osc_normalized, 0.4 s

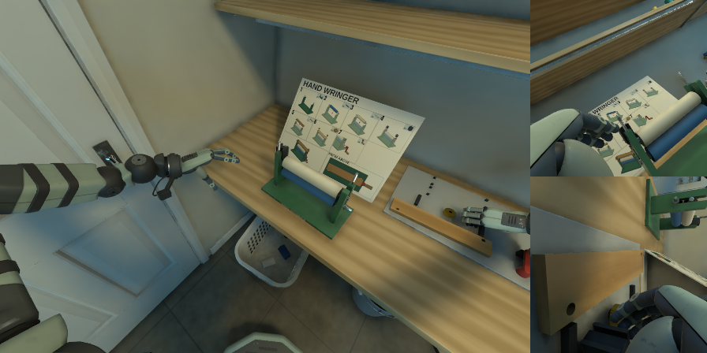R 517 -598 39, 54 -15 -83, 26 97 0, 42, tips 13 12 105, 18 67 105, 3 67 105, -11 67 102. L 522 152 176, 11 -66 -74, -56 57 -60, 81, tips 13 10 103, 18 -89 104, 3 -89 105, -11 -90 102. Base. Camera 133 6 606, 67 6 -74, 9 -100 0

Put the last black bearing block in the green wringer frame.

[0.002, 0.005, -0.002, 0.001, 0.001, 0.013, 0.02, -0.001, 0.014, 0.000, 0.000, -0.015, 0.000, 0.000, -0.014, -0.002, 0.000, -0.011, 0.000, 0.000, 0.000, 0.000, 0.000, 0.000, 0.000, -1.00, 0.000, 0.000, 0.000, 0.000, 0.000, 0.000, 0.000, 0.000, 0.000, 0.000, 0.000, 0.000, 0.000, 0.000, 0.000]
